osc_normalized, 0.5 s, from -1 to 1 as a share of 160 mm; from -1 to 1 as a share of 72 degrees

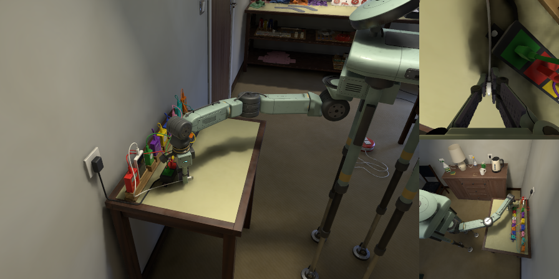R 688 487 18, -2 -2 -100, 73 -69 0, 8. Base. Camera 200 1275 872, 35 -73 -58, -90 -43 0

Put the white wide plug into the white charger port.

[-0.150, -0.046, 0.198, -0.002, 0.006, -0.060, 1.00, 0.000, 0.000, 0.000]
